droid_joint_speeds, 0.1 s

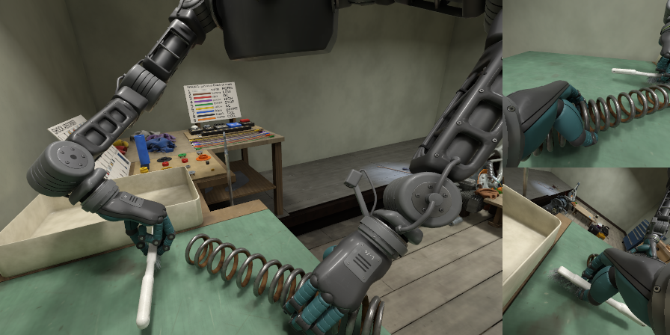R joints 43 16 -51 49 79 -85 -109, 513 -127 869, 0 0 -100, -59 81 0, 11, tips 15 33 125, 24 58 125, 5 59 125, -10 43 56. L joints 64 46 -117 78 32 9 86, 516 182 858, -13 -54 -83, -97 26 -1, 51, tips 15 -14 124, 20 -80 125, 3 -81 125, -13 -79 121. Torso joints 523. Base. Camera 801 239 1182, -85 -39 -35, -39 92 -7

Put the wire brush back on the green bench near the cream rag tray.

[0.04, -0.16, -0.02, -0.42, -0.03, 0.09, -0.27, 1.00, 0.000, 0.000, 0.000, 0.000, 0.000, 0.000, 0.000, 0.000, 0.000, 0.000, 0.000, 0.000, 0.30, -0.47, -0.64, -0.61, -0.37, 0.86, 0.47, 0.62, 0.000, 0.000, 0.000, 0.000, 0.000, 0.000, 0.000, 0.000, 0.000, 0.000, 0.000, 0.000, -0.001, 0.000, 0.000, 0.00]
